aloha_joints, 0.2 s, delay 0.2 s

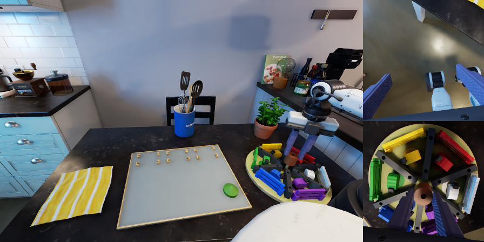R joints 92 121 -87 92 -91 94 41, 161 -680 117, 0 0 -100, -94 -34 0, 36. L joints 104 49 -88 115 104 -98 67, 396 194 200, 0 0 -100, 0 -100 0, 128. Torso joints 304. Base. Head -42 31. Camera 137 -60 527, 64 -57 -51, -67 -74 0
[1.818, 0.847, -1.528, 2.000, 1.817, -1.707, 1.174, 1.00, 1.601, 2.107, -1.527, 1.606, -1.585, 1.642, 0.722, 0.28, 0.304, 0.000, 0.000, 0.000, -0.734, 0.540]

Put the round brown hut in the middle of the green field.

[1.818, 0.847, -1.528, 2.000, 1.818, -1.708, 1.174, 1.00, 1.619, 2.109, -1.649, 1.608, -1.598, 1.535, 0.725, 0.23, 0.304, 0.000, 0.000, 0.000, -0.734, 0.540]
